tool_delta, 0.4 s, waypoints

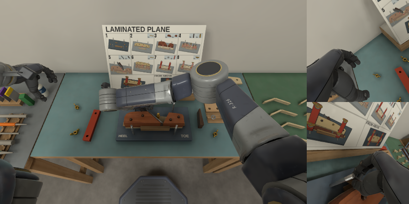R -40 596 349, 12 99 0, 74 -8 67, 5, tips 14 36 124, 23 55 125, 5 56 126, -10 43 56, -22 42 51. L -375 424 328, 0 100 0, 0 0 -100, 67, tips 15 -6 125, 24 -88 125, 7 -88 126, -10 -41 66, -22 -39 60. Base. Head 0 57. Camera 666, 0 84 54, 100 0 0

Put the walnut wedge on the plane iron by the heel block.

R485515471500501496509t501496500i501506500m501505500r500498506l500498504 L500500500t500500500i500499500m500499500r500500499l500500500 B500500500
